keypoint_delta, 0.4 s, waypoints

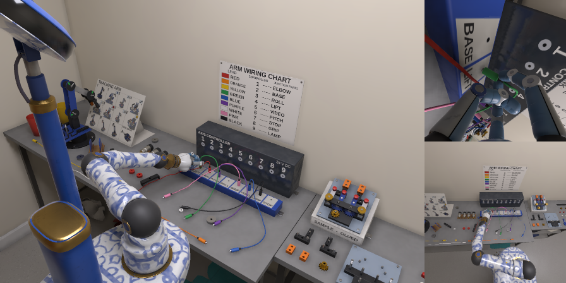R -55 969 1347, 67 47 57, 46 -87 19, 20, tips 0 28 101, 11 9 146, -6 10 143. Base. Camera 1841, 0 53 85, 100 -1 0

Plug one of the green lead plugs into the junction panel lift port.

R500511501506489501493516495t500500499i486495493m512491492 B500500500
